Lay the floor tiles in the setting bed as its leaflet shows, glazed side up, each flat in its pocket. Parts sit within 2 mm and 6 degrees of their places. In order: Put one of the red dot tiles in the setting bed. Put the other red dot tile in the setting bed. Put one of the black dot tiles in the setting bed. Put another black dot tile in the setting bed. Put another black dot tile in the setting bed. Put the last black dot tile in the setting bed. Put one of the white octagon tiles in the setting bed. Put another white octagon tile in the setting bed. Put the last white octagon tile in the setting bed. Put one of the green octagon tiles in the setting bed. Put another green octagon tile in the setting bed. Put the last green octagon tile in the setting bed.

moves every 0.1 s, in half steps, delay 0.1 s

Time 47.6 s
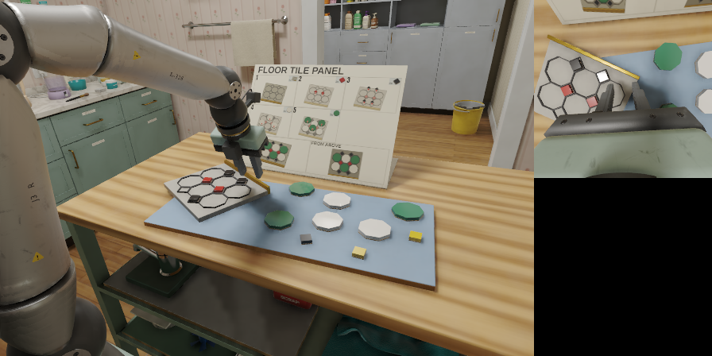C527 R488586427515593532589501454032e431503338

R535496442500538500500
R535498441498538502500
R535498441498538502500
R537500443498538500500
R535500442498538500500
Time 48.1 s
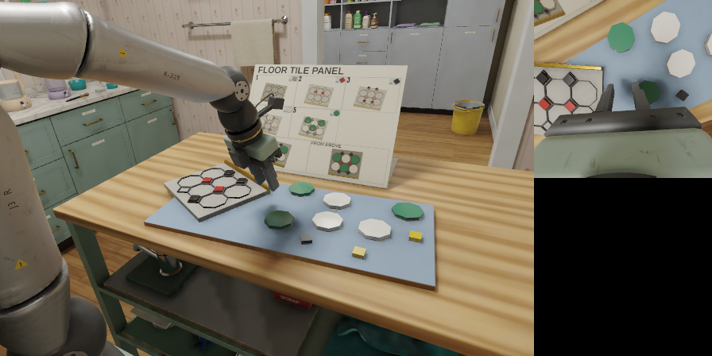C527 R498586411525594523567501425032e427502333

R535502442500538500500
R535504441500538500500
R533506440498536502500
R533508440498536502500
R535510441498538500500
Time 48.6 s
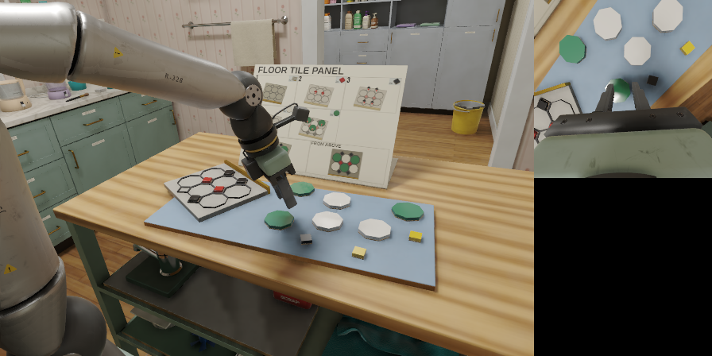C527 R508587394531594512536501407032e425502331

R535512444498538500500
R527514452500532500500
R522516463500524500500
R514516476500514500500
R508514489500508500500
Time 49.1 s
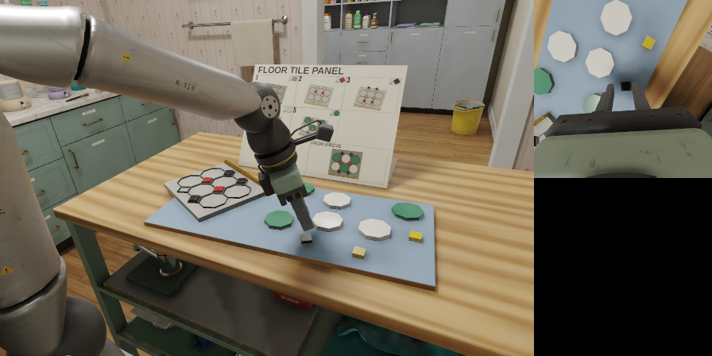C527 R516590382533594503508500400032e427502331

R501508496
hold
hold
hold
hold
R500514502
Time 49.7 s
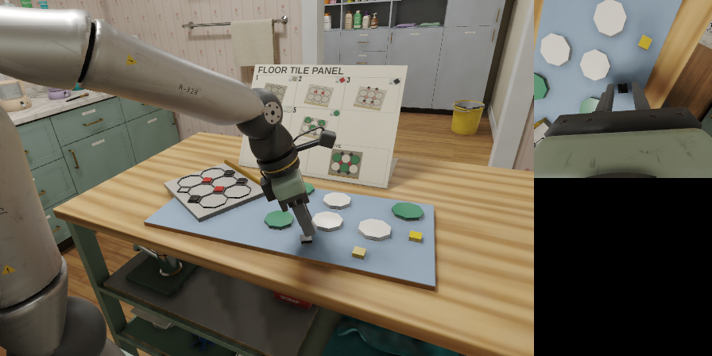C527 R516592381533594502505500400032e428502332

R500528502500498500500
R500528502
R498520500
R500510500
R500506500
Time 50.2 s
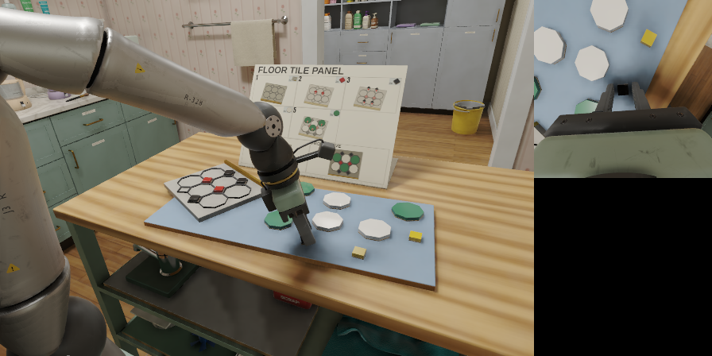C527 R516597381533594502506500400032e430503333

hold
hold
hold
R500500500500500500468
hold
hold
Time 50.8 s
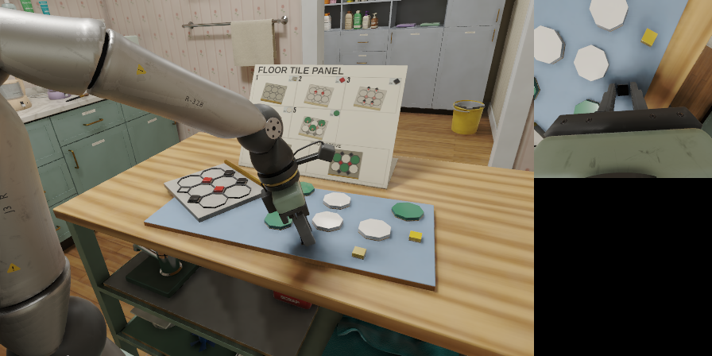C527 R516598381533594502506500400020e430503333

hold
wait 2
R500488500
R498474502500498500500
R488464510500494500500
R475460521498486500500
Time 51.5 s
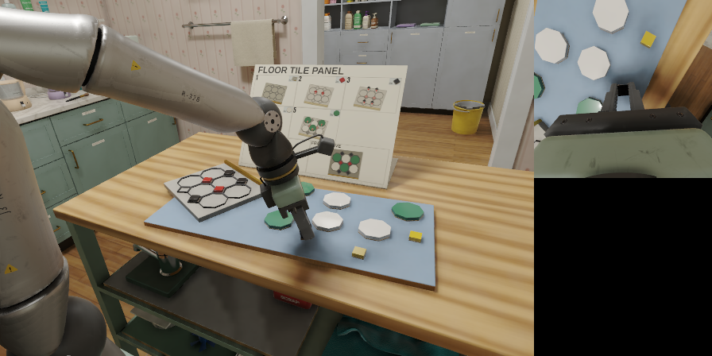C527 R515594381533594503508500400019e429502332

R454462536498474502500
R438470547500466502500
R432478553500462500500e462500486
R429484554500462500500
R431490554500462500500
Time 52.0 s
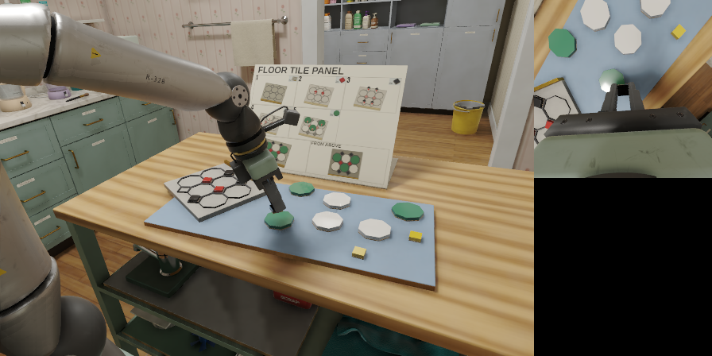C527 R501586393531594511535499406019e420502328

R431494554502462502500
R430494552502462502500
R429496554500462500500
R429498554500462500500
R431500554500462500500
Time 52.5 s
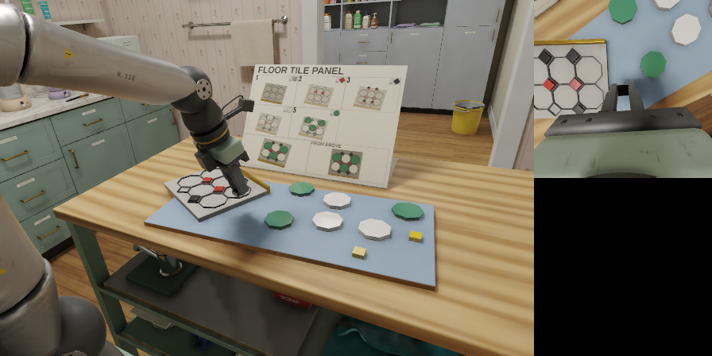C527 R481584408525595521566499425019e416503325

R430502552502462500500
R430504552500462502500
R430506552500462502500
R429506554500462500500
R430510552500462500500
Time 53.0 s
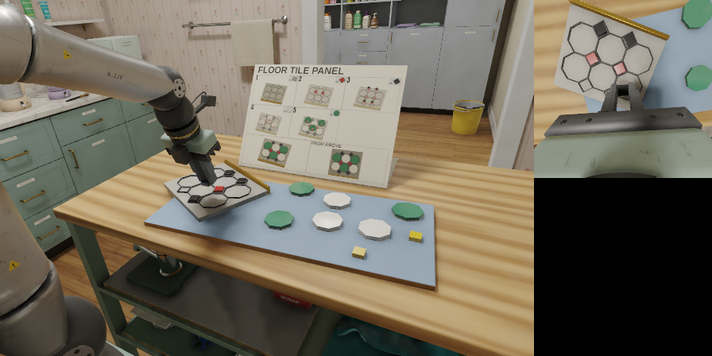C527 R462585422515595528589500454019e418503326

R432514551502462502500
R441516544502468502500
R455516532500476500500
R473516520500484500500
R486512510
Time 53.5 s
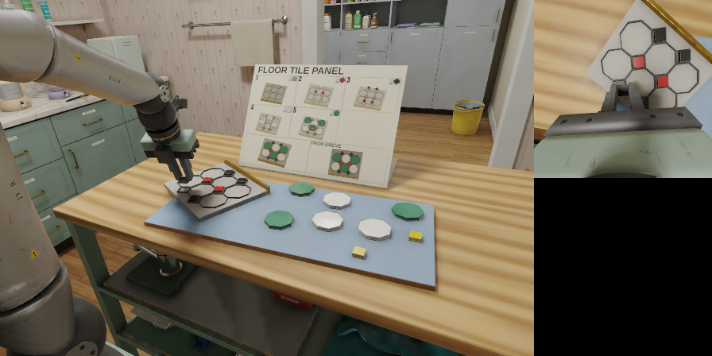C527 R446589434506595532598500481019e422502332

R495508503500498500500
hold
hold
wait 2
R500512498
R500524498
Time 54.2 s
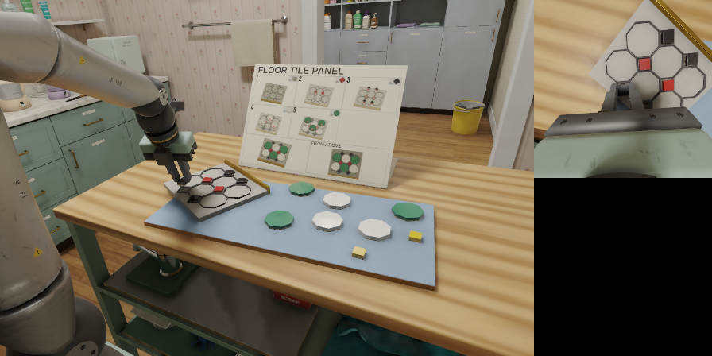C527 R445590434506595532599500484019e423502333

R500522500
R500512500
R500506500
R500504500500500500510
R500502500500500500506
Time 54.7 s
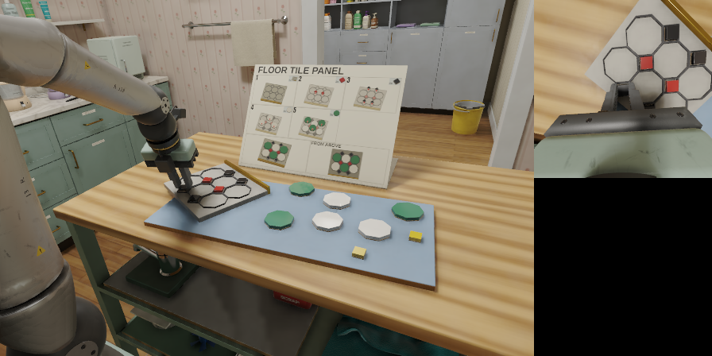C527 R445595434506595532599500483019e424502335

hold
hold
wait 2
R500490500
R502478498500500500540
R519470495502506500540
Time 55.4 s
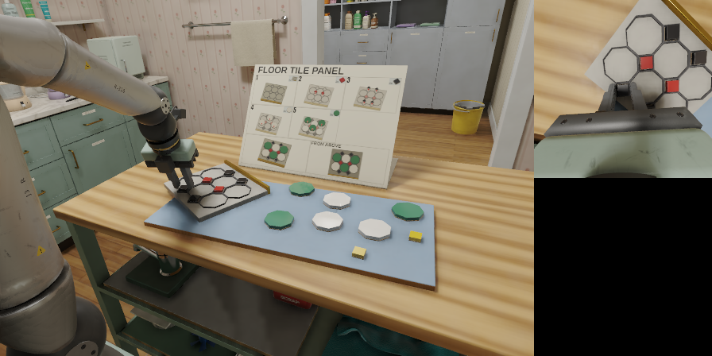C527 R445594434506595532599500483025e424502334

R542470492502512500536
R569476486500520500500
R589482483500526500500
R602486479500528500500
R604490479500530498500
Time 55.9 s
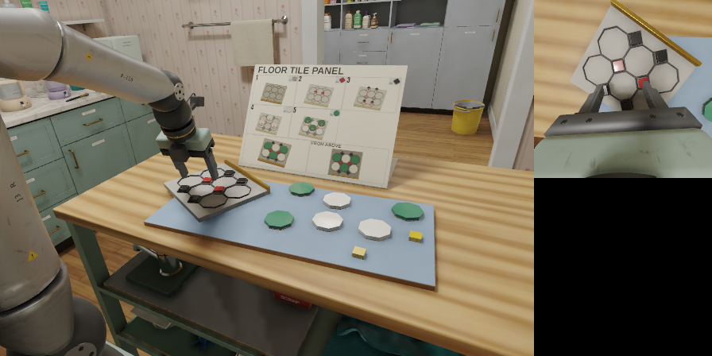C527 R459587431510594532595500470070e423502332

R604494479500530498500
R602496479502530498500
R603498477502530498500
R603498477500530498500
R605502477500530498500
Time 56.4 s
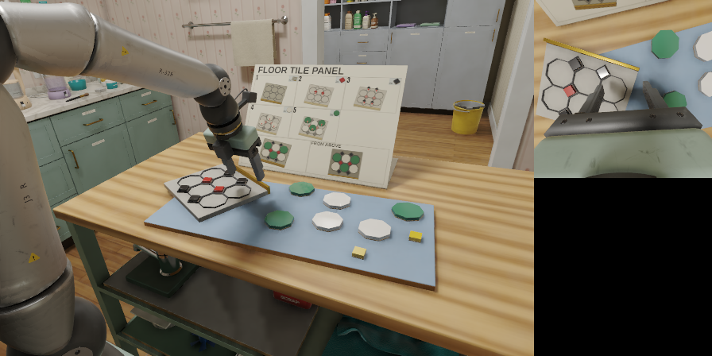C527 R488585425519594528583500444070e429503336

R604504479500530498500
R602504479500530498500
R603508477500530498500
R603510477502528498500
R600512479502528498500
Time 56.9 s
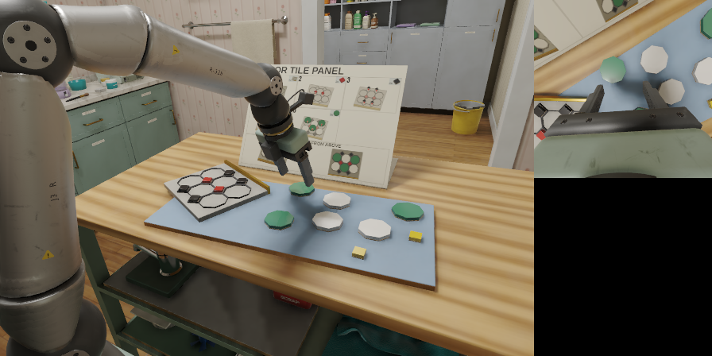C527 R516587419527594522564499423070e441505344

R584516482500524500500
R561518487500518500500
R536516491500512498500
R517512496
R506506501
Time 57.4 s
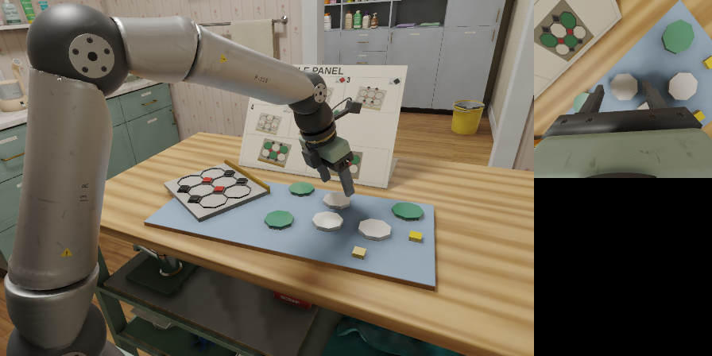C527 R536591415531594517547500412070e451508350

R502502500
hold
hold
hold
R498516500500502500500
R496530499
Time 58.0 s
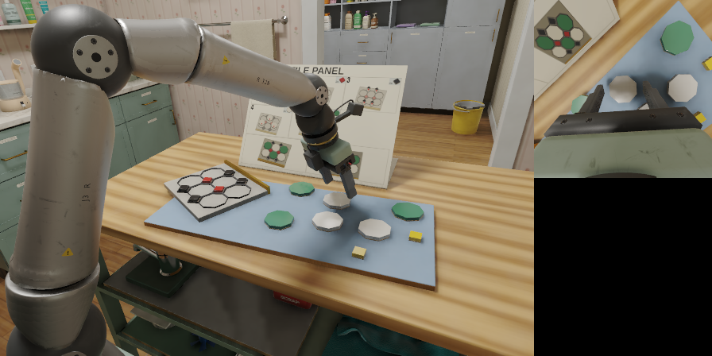C527 R537592415532593517547500412070e452509351

R496528499500502500500
R498518500
R500512500
R500506500
hold
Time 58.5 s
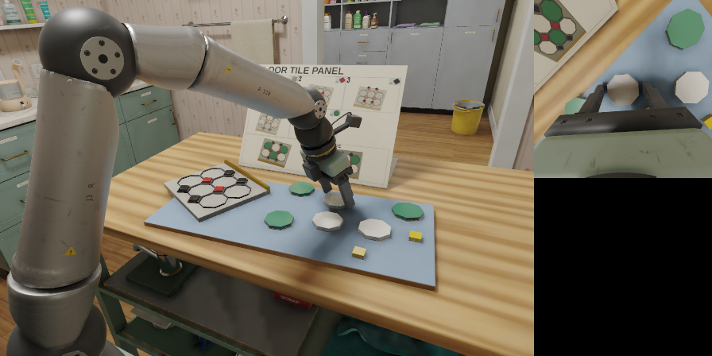C527 R536598415532593516546500411070e453509352

hold
hold
R500500502500500500467
hold
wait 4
R500488500
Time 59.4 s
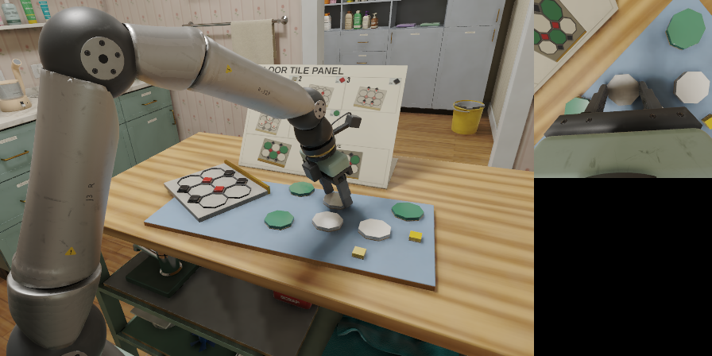C527 R536598415532593516546500411057e453509352

R498476500
R487464506
R469458516500498500500
R441460532500496500500
R417466544500496500500
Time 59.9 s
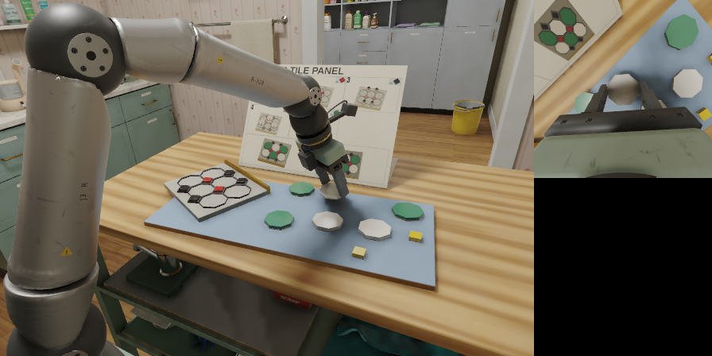C527 R533591417532593516546500411057e449508350

R406476551500496500500
R404484550500494502500
R401490552500494502500
R401494552500494500500
R401496552500494500500
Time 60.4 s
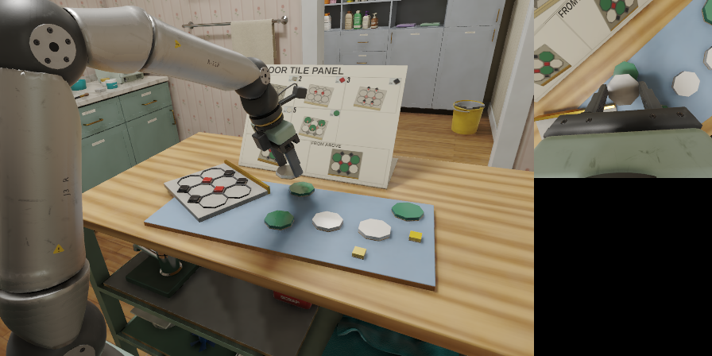C527 R508585430531593518550500414057e439505348

R401500552500494500500
R401504552500494500500
R404506550500494500500
R403510552500494502500
R406514551
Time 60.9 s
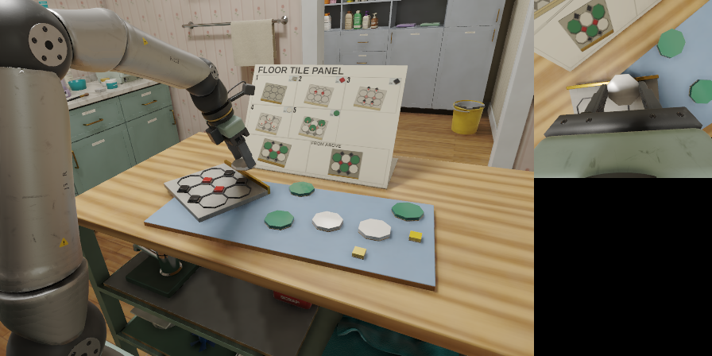C527 R480585444530593519555499416057e434505350

R419518543502496500500e501506522
R439520531502496500500
R467518517
R482512510500498500500
R494506501
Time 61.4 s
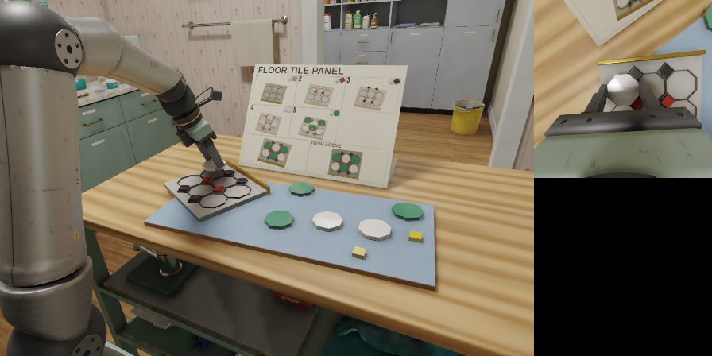C527 R461589454529593521558500418057e434507356

R498502500
R500500500
hold
hold
R500512500
R500524500
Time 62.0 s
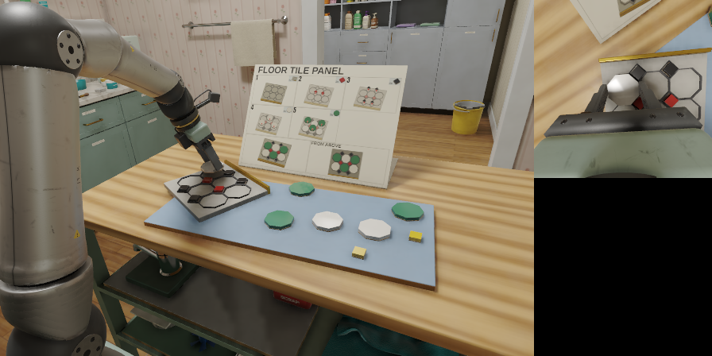C527 R461591454529593521558500419057e434507357

R500522500500500498500
R500512500
R498506500
R500504500500500500510
R500502500500500500506
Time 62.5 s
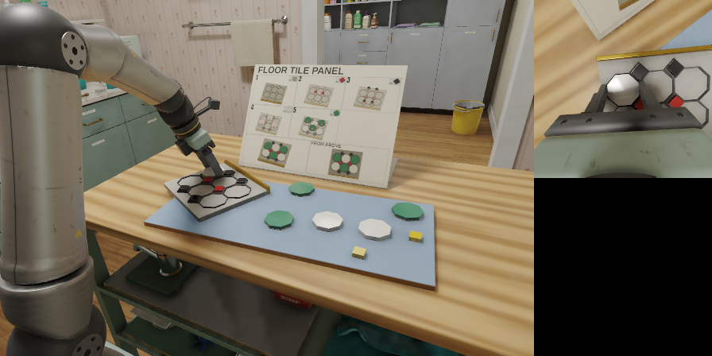C527 R460595454530593521558500418057e434507358

hold
hold
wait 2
R500488500
R502478498500500500507
R514472488500502500500
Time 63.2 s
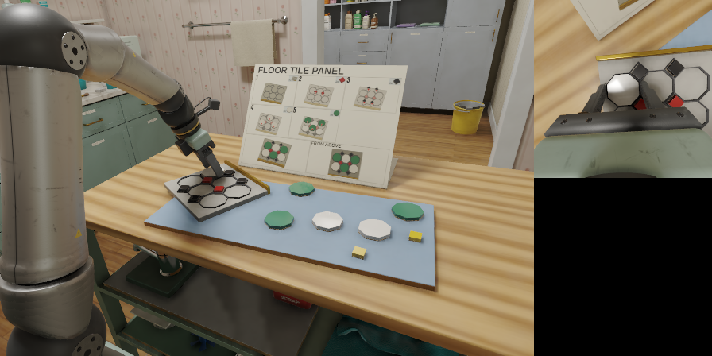C527 R460594454530593521558500418063e434507358

R530472474500504502500
R551474455500506502500
R569480442500510500500
R576486435500510500500
R577492433498510500500
